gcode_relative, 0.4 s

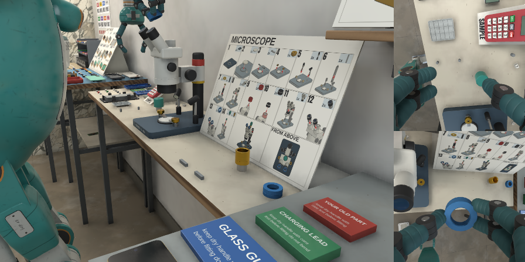R 354 -100 343, 31 -33 -89, 2 -93 35, 26, tips 0 -22 144, 12 21 146, -12 21 146. L 428 294 229, -1 0 -100, 98 -17 -1, 51, tips 0 35 146, 12 -34 146, -12 -33 146. Base. Camera 34 -898 305, 46 83 -31, 87 -49 0

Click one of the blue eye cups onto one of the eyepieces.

T1 G91 G1 X-12.4 Y94.6 Z-10.3 A-5.8 B-5.1 C36.0 S11.5
T2 G91 G1 X0.0 Y0.0 Z0.0 A0.0 B0.0 C0.0 S52.1
